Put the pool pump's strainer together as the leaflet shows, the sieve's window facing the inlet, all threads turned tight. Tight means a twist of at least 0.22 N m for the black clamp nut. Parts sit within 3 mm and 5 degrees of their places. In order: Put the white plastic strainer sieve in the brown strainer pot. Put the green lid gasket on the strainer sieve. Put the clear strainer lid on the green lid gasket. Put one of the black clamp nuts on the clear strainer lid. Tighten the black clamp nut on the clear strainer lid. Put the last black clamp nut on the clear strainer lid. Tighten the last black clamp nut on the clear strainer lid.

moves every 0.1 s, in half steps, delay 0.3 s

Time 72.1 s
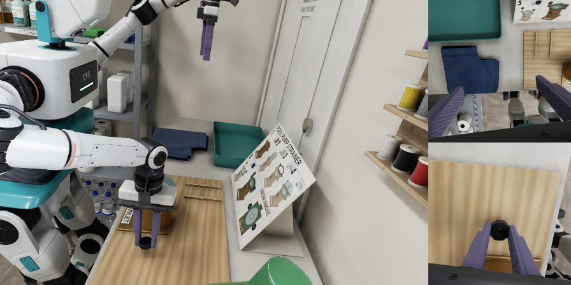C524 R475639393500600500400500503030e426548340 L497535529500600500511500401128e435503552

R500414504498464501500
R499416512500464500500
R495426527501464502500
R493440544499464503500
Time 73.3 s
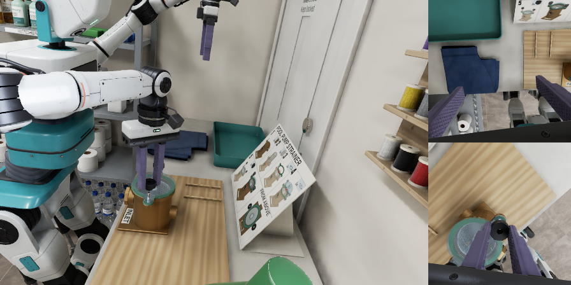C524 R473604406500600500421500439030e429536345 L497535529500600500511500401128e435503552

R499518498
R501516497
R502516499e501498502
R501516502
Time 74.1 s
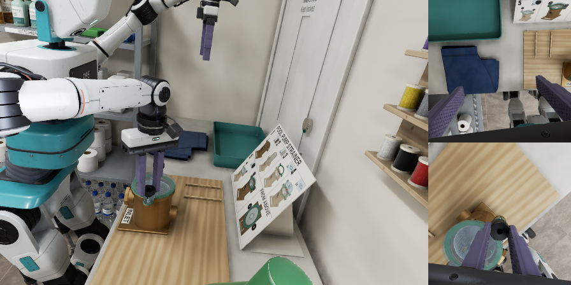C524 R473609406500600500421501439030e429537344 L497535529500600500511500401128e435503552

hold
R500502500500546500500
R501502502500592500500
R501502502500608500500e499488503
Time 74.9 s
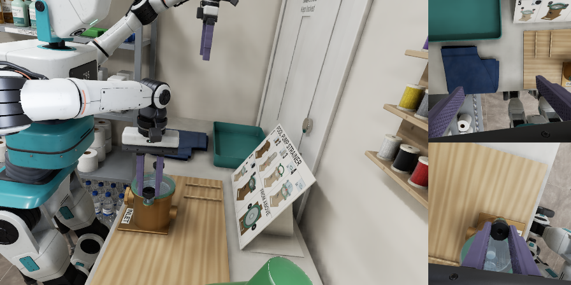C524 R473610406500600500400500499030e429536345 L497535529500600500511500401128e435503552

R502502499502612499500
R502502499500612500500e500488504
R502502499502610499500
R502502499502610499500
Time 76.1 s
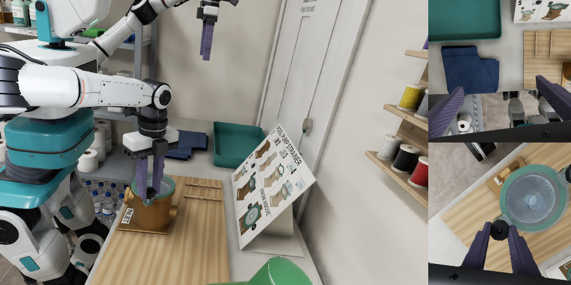C524 R473611405500600500578500562030e428530346 L497535529500600500511500401128e435503552

R499500498500604500514
R499500498500564500500
R499500498502522499500
R499500498500504500500
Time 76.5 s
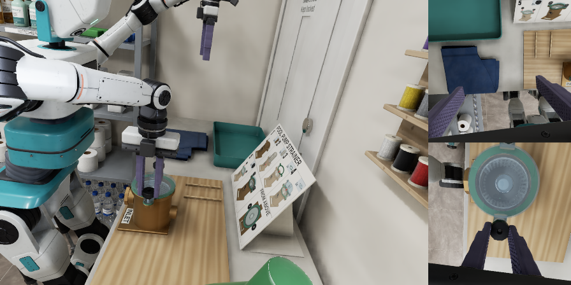C524 R473611405500600500599500485030e427528347 L497535529500600500511500401128e435503552

hold
hold
hold
hold
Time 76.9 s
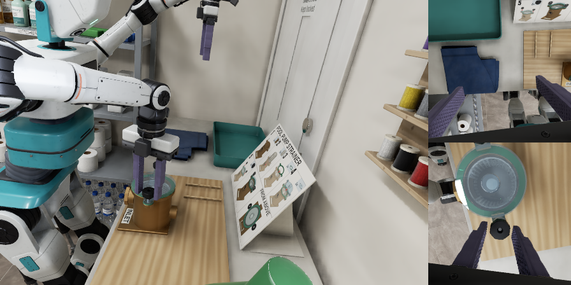C524 R473611405500600500594500466044e427527347 L497535529500600500511500401128e435503552

R500500500500456500500
R501500502500412500500
R500502500500396500500e503512496
R500502500500396500500
R500500500500396500500e500508496
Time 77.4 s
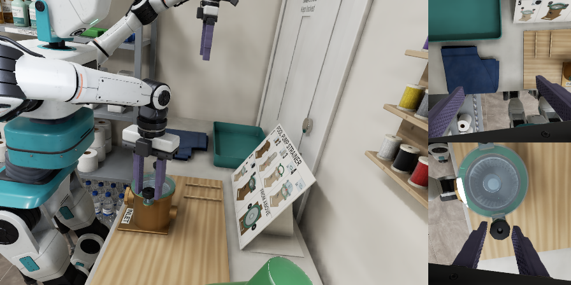C524 R473611405500600500598500479044e427528347 L497535529500600500511500401128e435503552

R500500500500396500500
R501500502501396497500
R500502500500396500500e500508496
R500502500500396500500
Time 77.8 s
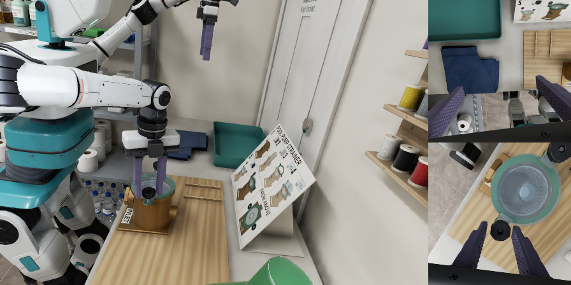C524 R473611405500600500584500554044e428530346 L497535529500600500511500401128e435503552

R501502502500396500500
R500502500500396500500e501508497
R500500500500396500500
R500500500500396500500
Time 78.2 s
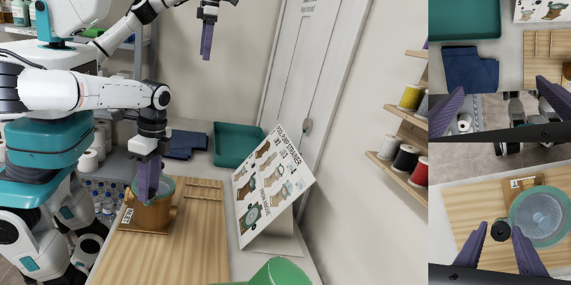C524 R473611405500600500522500598044e428532346 L497535529500600500511500401128e435503552

R500502500500396500500e501508497
R500502500500396500500
R501500502500396500500
R500500500500396500500e499504498
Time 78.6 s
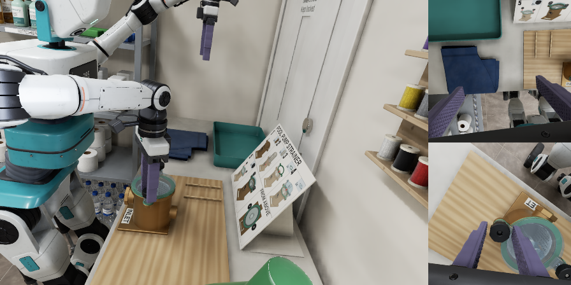C524 R473611405500600500447500585044e429535345 L497535529500600500511500401128e435503552

R500500500500394500500
R500500500500394500500
R500500500500396500500
R500500500500396500500e498504496
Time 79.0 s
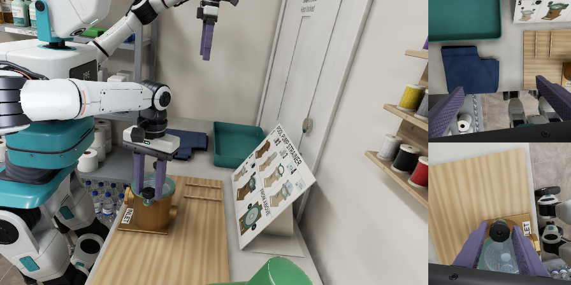C524 R473611405500600500402500522044e429536345 L497535529500600500511500401128e435503552

R500500500500396500500
R500500500500396500500
R500500500500396500500e503504501
R500500500499396498500
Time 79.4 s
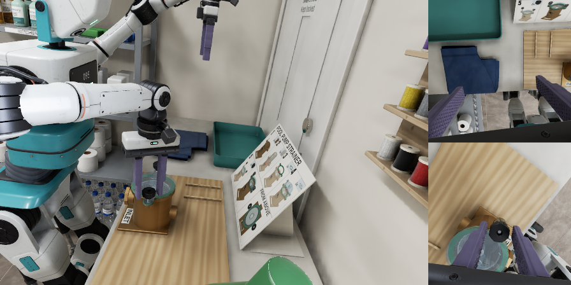C524 R473611405500600500416500446044e429538344 L497535529500600500511500401128e435503552

R500500500499396498500
R500500500500396500500
R500500500498402501500e503502501
R500502500498440501500
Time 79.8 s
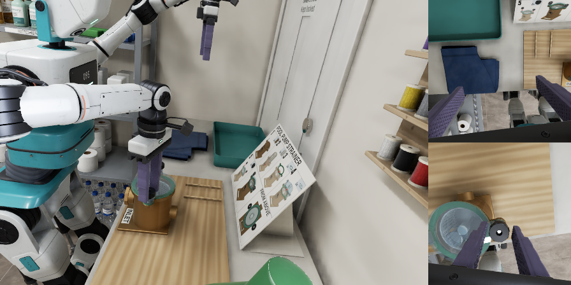C524 R473611405501600500478501402044e429539344 L497535529500600500511500401128e435502552

R500500500500478500500
hold
R500500500500500500476
hold
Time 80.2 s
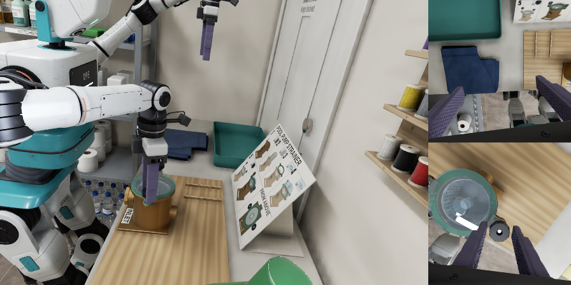C524 R473611405500600500542500409044e430540344 L497535529500600500511500401128e435503552

hold
hold
hold
hold
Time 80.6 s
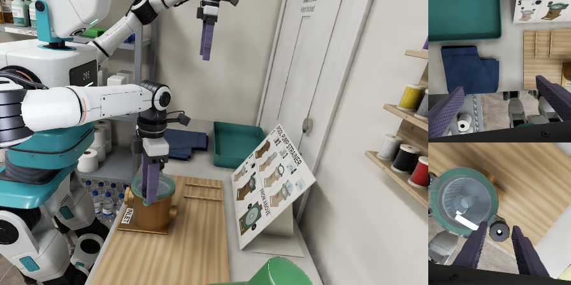C524 R473611405500600500543500410044e430540344 L497535529500600500511500401128e435503552

hold
hold
hold
hold
hold
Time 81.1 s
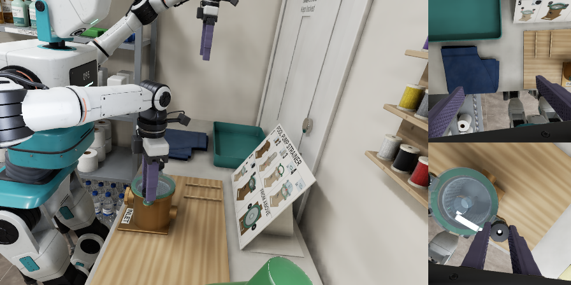C524 R473611406500600500543500410030e430540344 L497535529500600500511500401128e435503552

hold
R500500500500546500500
R500500500500594500500
R500500500500610500500e498490501
R500500500500610500500
R500500500500612500500
R500500500500612500500e498492501
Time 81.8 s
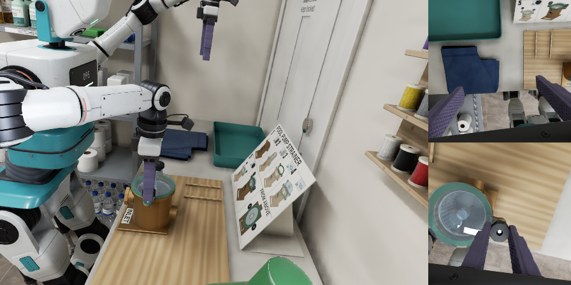C524 R473611406500600500500500400030e430540344 L497535529500600500511500401128e435503552

R500500500500610500500
R499500498500610500500
R499500498500612500500e496490500
R499500498500612500500
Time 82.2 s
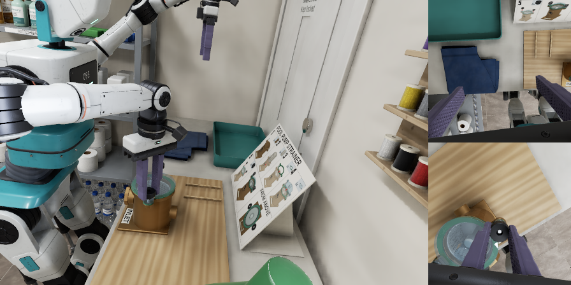C524 R473611406500600500426500433030e429538344 L497535529500600500511500401128e435503552

R499500498500610500500
R499500498500610500500e498490501
R499500498500612500500
R499500498502612499500
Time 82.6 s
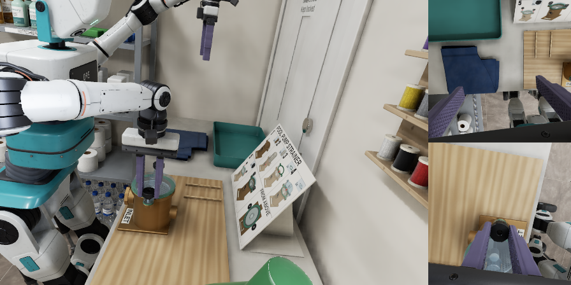C524 R473612406500600500400500509030e429537345 L497535529500600500511500401128e435503552

R499500498502612499500e497492504
R499500498500612500500
R499500498500610500500
R499500498502610499500e497490504
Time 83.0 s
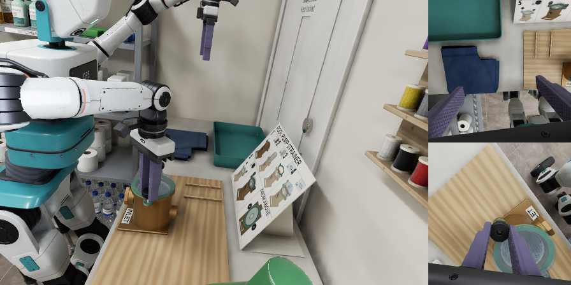C524 R473612406500600500440500580030e429535345 L497535529500600500511500401128e435502552

R499500498500612500500
R500500500500612500500
R500500500502610499500e496490502
R500500500502610499500
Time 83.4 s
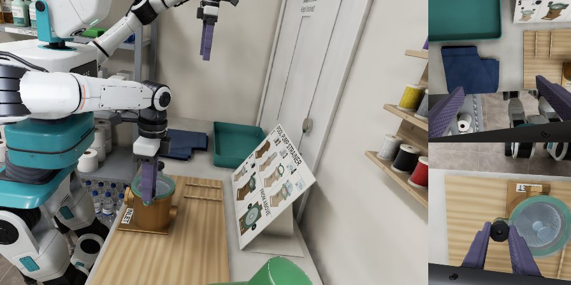C524 R473612406500600500519500598030e429533346 L497535529500600500511500401128e435503552

R500500500500612500500
R500500500502612499500e496486504
R500500500502612499500
R500500500500604500514
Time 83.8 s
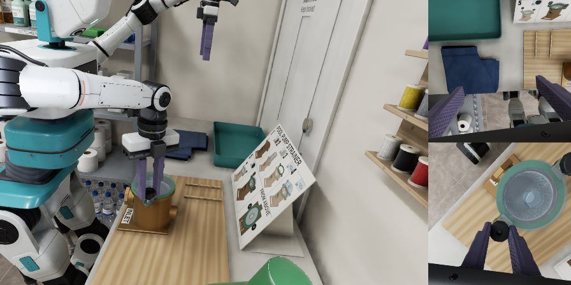C524 R473612405500600500585500552030e428531346 L497535529500600500511500401128e435503552

R500500500500564500500
R500500500500522500500
hold
hold
